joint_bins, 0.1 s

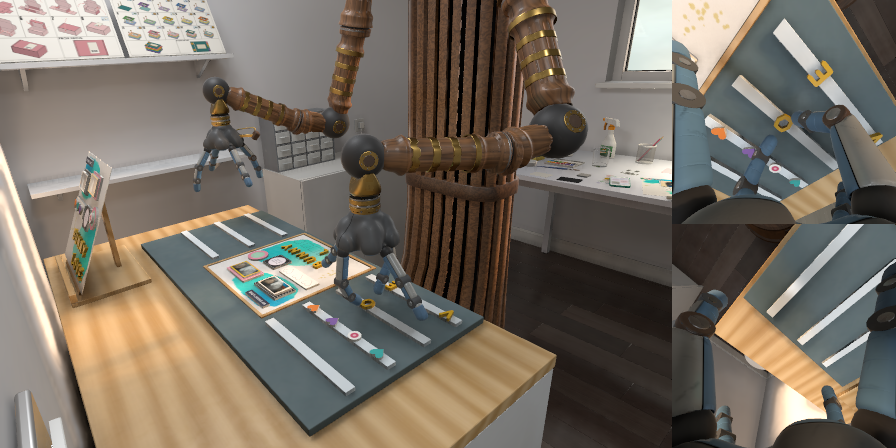R joints 80 13 -65 111 12 -115 -11, 522 -430 156, 0 -1 -100, 100 0 0, 195, tips 0 -110 179, 146 0 158, 0 109 178, -146 0 158. L joints 78 31 -99 100 30 -94 25, 554 292 56, 0 0 -100, -100 0 0, 37, tips 0 28 179, 143 0 160, 0 -28 179, -146 0 158. Torso joints 615. Base. Camera 1046 874 505, -55 -75 -36, -79 60 -6

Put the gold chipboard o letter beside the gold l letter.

128 128 128 128 128 128 128 255 128 128 128 128 128 128 128 128 128 128 128 128 128 127 127 125 127 130 127 48 128 128 128 128 128 128 128 128 128 128 128 128 128 128 128 128
